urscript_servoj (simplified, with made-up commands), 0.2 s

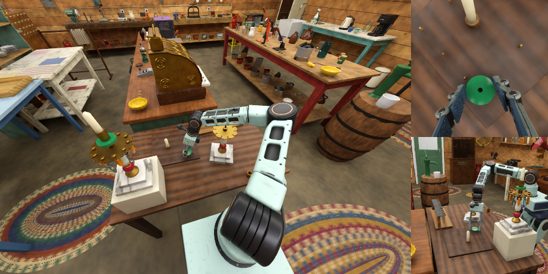R joints 49 82 74 110 -87 56 -2, 527 88 828, 14 24 -96, 87 -49 0, 55. Torso joints 387. Base. Camera -3 114 1522, 65 -18 -74, -27 -96 0
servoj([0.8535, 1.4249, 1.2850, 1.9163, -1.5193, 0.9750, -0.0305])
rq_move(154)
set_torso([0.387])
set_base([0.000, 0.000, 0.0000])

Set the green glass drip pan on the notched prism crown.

servoj([0.8722, 1.3731, 1.3244, 1.9395, -1.4713, 0.9936, 0.0012])
rq_move(170)
set_base([0.000, 0.000, -0.0001])
